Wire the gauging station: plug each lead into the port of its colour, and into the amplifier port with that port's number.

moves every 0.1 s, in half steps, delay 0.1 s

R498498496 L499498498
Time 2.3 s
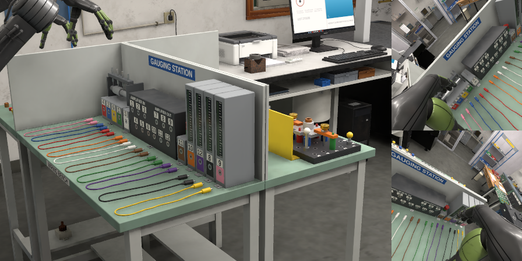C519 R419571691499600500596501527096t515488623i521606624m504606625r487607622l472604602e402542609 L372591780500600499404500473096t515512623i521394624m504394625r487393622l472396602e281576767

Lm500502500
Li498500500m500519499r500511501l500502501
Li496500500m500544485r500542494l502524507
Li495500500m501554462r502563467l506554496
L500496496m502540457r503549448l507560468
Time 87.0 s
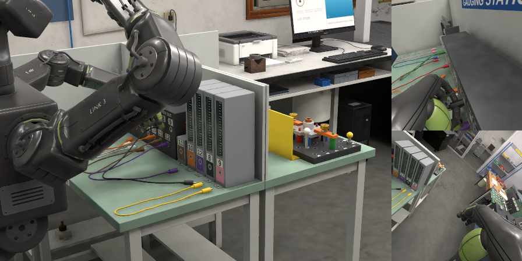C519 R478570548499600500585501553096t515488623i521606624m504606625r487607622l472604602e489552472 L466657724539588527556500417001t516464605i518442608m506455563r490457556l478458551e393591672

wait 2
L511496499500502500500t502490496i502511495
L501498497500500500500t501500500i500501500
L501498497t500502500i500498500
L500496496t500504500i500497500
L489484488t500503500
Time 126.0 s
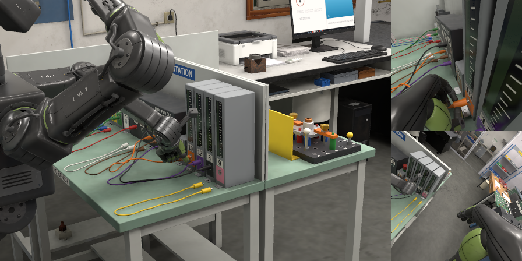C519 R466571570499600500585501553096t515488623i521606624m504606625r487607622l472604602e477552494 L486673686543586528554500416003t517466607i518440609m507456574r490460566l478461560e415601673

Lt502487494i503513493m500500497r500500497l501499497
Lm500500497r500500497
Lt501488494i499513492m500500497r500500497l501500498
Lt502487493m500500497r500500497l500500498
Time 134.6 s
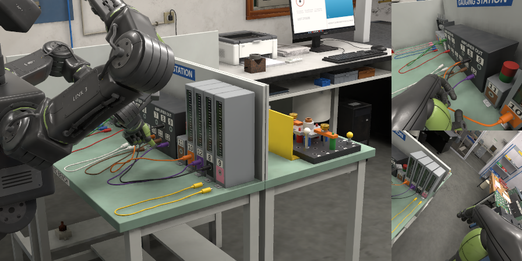C519 R466571570499600500585501553096t515488623i521606624m504606625r487607622l472604602e477552494 L462659687547586521541500409011t518471606i517435608m507457574r490460566l478461559e392587689

hold
hold
hold
B500503500
B500513500
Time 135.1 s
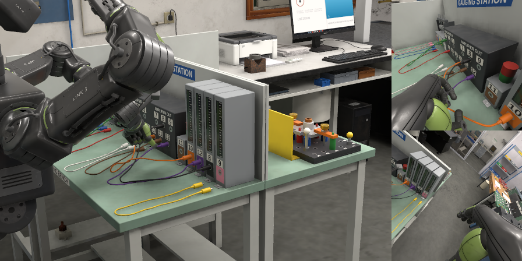C519 R466571570499600500585501553096t515488623i521606624m504606625r487607622l472604602e477552494 L462659687547586521541500409011t518471606i517435608m507457574r490460566l478461559e392587688

B500527500
B500540499
B500549499
B500554499
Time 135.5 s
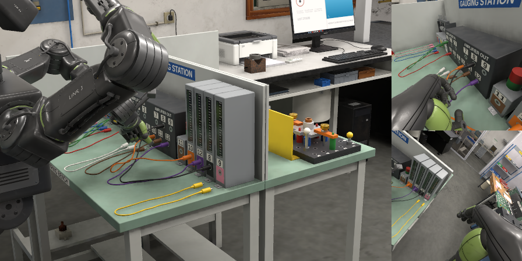C519 R462571577498600501585501553096t515488623i521606624m504606625r487607622l472604602e471552503 L457658695546586522541501409011t518472606i517435608m507457574r490460566l478461559e386587697

L499498498500502500500 B501556499
B501553499
B500545499
B500536499
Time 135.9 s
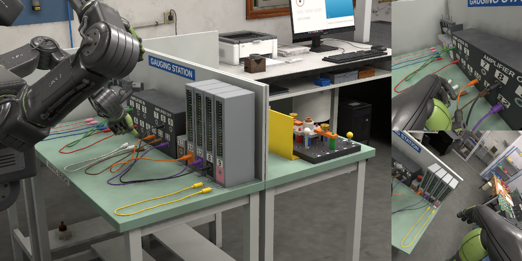C519 R448571599499600500585501553096t515488623i521606624m504606625r487607622l472604602e459552522 L444659716547586521540500408011t518472606i517435608m507457574r490460566l478461559e374587717

B500522499
B500509500
hold
hold
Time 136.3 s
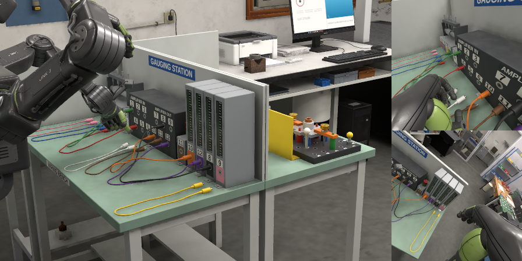C519 R442570609499600500585501553096t515488623i521606624m504606625r487607622l472604602e453553530 L438659725547586520540500408011t518471606i517435608m507457574r490460566l478461559e369587726

hold
hold
hold
hold
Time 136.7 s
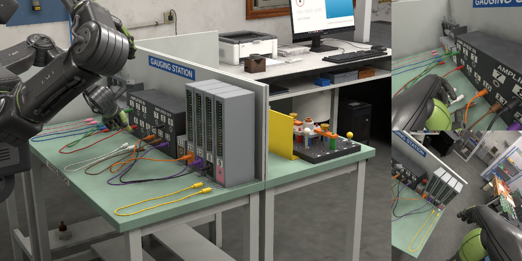C519 R443571607499600500585501553096t515488623i521606624m504606625r487607622l472604602e453552531 L439658723547586521540500408011t518471606i517435608m507457574r490460566l478461559e369587726

hold
hold
L489514513500504500500
L478532530500508500500
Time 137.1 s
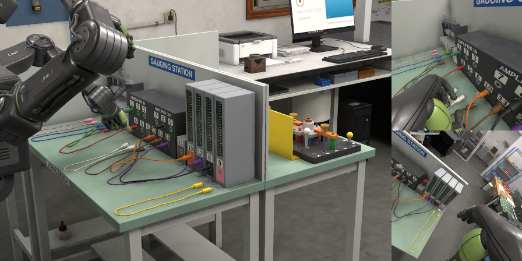C519 R443571607499600500585501553096t515488623i521606624m504606625r487607622l472604602e453552531 L439659724547586521540500408011t518471606i517435608m507457574r490460566l478461559e369587726

L465548546498510501500
L463552549498510501500
L468546542499510503500
L477532528
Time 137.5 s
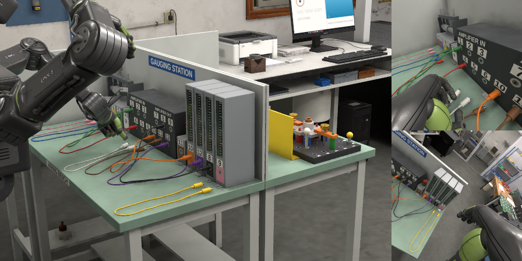C519 R443571607499600500585501553096t515488623i521606624m504606625r487607622l472604602e453552531 L434667731547586517535500406011t518471606i517435608m507457574r490460566l478461559e360591730

L487514514500504500500
hold
hold
hold
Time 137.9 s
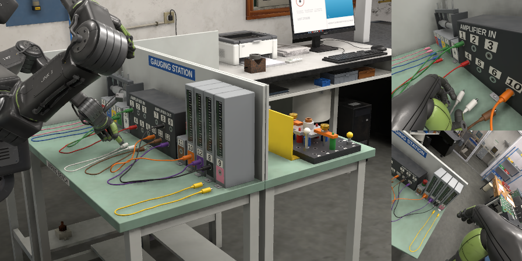C519 R443571607499600500585501553096t515488623i521606624m504606625r487607622l472604602e453552531 L430673737548587515530500405011t518471606i517435608m507457574r490460566l478461559e356593731

L500498500
hold
L510502502500494500500
L529512503500482500500
L536520503500478500500
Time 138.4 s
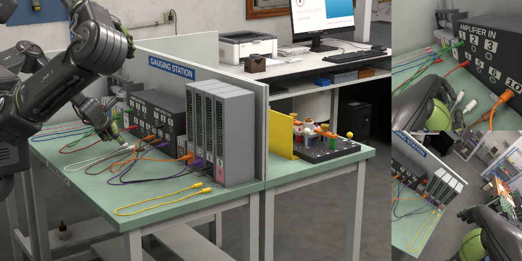C519 R443571607499600500585501553096t515488623i521606624m504606625r487607622l472604602e453552531 L431673737547587516532500405011t518471606i517435608m507457574r490460566l478461559e358593731

L531524504500482500500
L520524503500488500500
L507524501
L502518499
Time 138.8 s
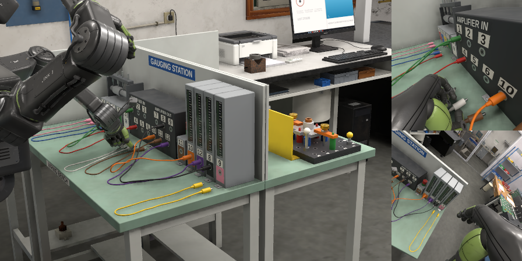C519 R443571607499600500585501553096t515488623i521606624m504606625r487607622l472604602e453552531 L438679738544587522544499410011t518471606i517435608m507457574r490460566l478461559e368598727

hold
L497506499t499500500
L498506501499500498500m499499500
hold
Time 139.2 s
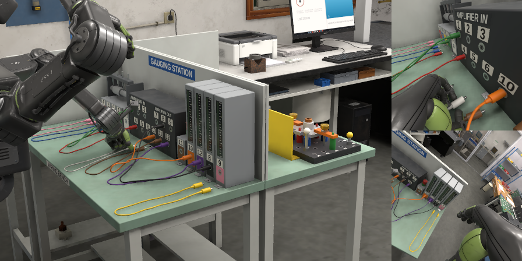C519 R443571607499600500585501553096t515488623i521606624m504606625r487607622l472604602e453552531 L438680738544587522545500411011t518471606i518435608m507457574r490460566l478461559e369599726

Lt500500501
L498504501
hold
Lm500500501
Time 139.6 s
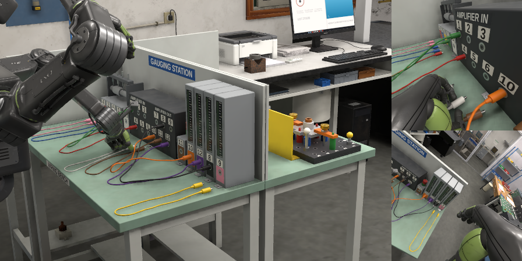C519 R443571607499600500585501553096t515488623i521606624m504606625r487607622l472604602e453552531 L438681738545587523545500411011t517471607i518435608m506457574r490460566l478461559e369600726

Lt500499500
L499504503498500501500t500495499i500505500
L497504506497500506500
L496506509494500510500t500496500i501505500
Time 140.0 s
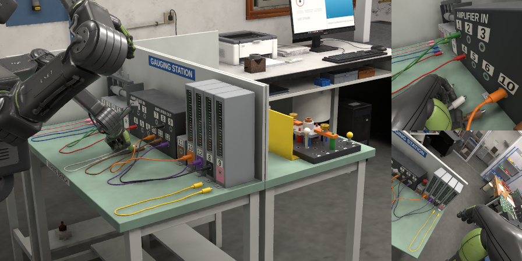C519 R443571607499600500585501553096t515488623i521606624m504606625r487607622l472604602e453552531 L438681738544587522545500411009t517470607i518436608m506457574r490460566l478461559e369599726

Li501505500
L496504502i501505500
Lt500499499i500504498m500499500
L496502502t501493496i501509495m500499498r500500497l501499498
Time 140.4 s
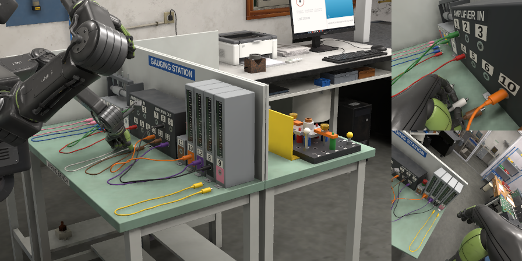C519 R443571607499600500585501553096t515488623i521606624m504606625r487607622l472604602e453552531 L438681739540589521546500411003t518467607i519441608m506457574r490460566l478461559e370599726

L496496502t501487493i502513492m501500497
L496488500m501500497r500500497l501500497
L495476498m500500497r500500497l500500498
L494468497t502491495i494508495m500500497r500500497l500500498
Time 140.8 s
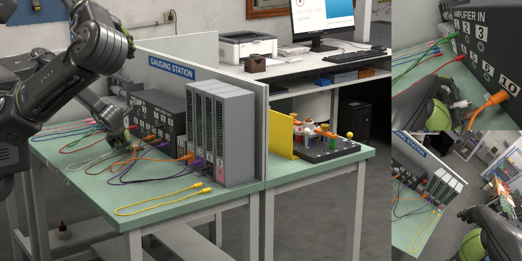C519 R443571607499600500585501553096t515488623i521606624m504606625r487607622l472604602e453552531 L438680739540590520545500411001t516466607i526444608m507457571r490460563l479460557e369598727

Re500500500 L493464495t503494497i493504498m500500497r500500497l500500498e491476505
L493470495i495505497m500500497r500500497l500499498e490476503
Re501500502 L496482497i500507496m500500497l500499498
Lm500500497r500499497l500499498e498498501
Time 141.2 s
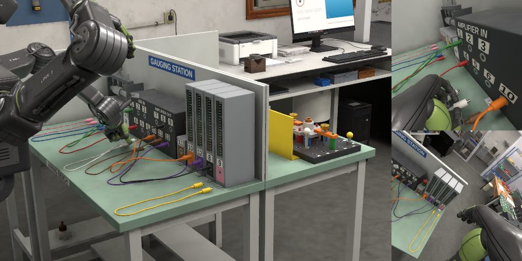C519 R443571607499600500585501553096t515488623i521606624m504606625r487607622l472604602e453553531 L437674738540589520545500411002t517466607i519443609m506457567r490460560l479460554e367594727

hold
Lm500499498l500499498
Lr499499499
hold
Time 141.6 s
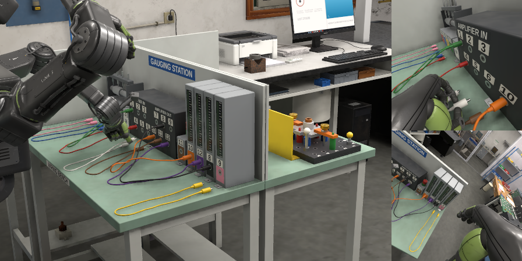C519 R443571607499600500585501553096t515488623i521606624m504606625r487607622l472604602e453552531 L436674738540589520545500411002t517466607i518443608m506456564r490459557l478459552e367594727

hold
Lm500499500r500498499
L494490501
L481468508497500499500
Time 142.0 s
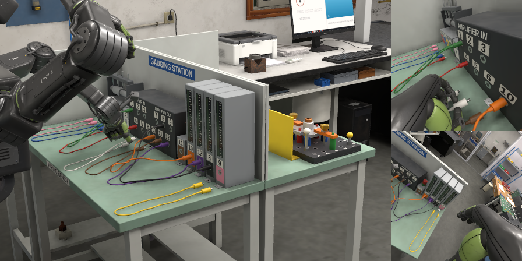C519 R443571607499600500585501553096t515488623i521606624m504606625r487607622l472604602e453552531 L436673738540589520545500411003t517466607i518443608m506455563r490457556l478458551e367594727

L466448518495500498500
L446440531492498498500
L432444543492498498500t500494496
L428452557493498499500
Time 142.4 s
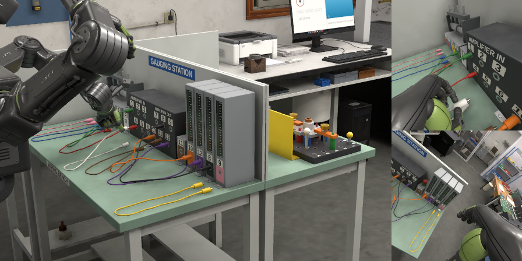C519 R443571607499600500585501553096t515488623i521606624m504606625r487607622l472604602e453552531 L428663743541590516546495411003t517466607i518443608m506455563r490457556l478458551e356589731

L429464567493500499500
L437474577492500498500
L445480584492498498500
L456482587493498499500e451498497
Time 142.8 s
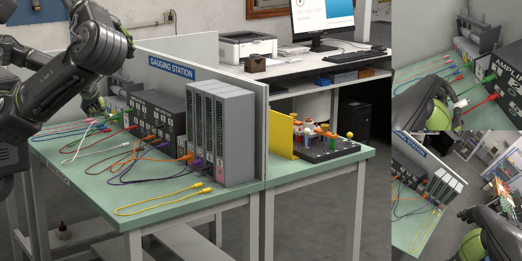C519 R443571607499600500585501553096t515488623i521606624m504606625r487607622l472604602e453552531 L415656757542590512546490412003t517466606i518443608m506455563r490457556l478458551e335587733

L471492586493498499500
L500518577492498498500
L522546563492498498500t499493496i501508495
L531562545495500498500t499491496i502509495
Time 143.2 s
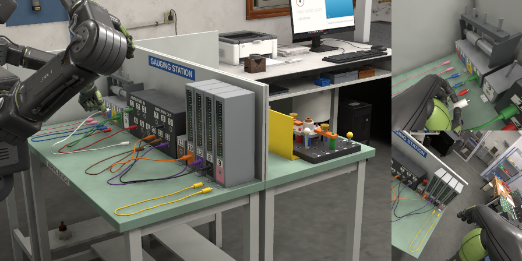C519 R443571607499600500585501553096t515488623i521606624m504606625r487607622l472604602e453552531 L411658777544590506547483413003t517466606i518443608m506455563r490457556l478458551e329588733

L531564529497500499500t500490495i502511494
L532550521497498499500t501489494i503512493
L529528516497498499500t502488493i503513492
L517510507499500498500t502487493
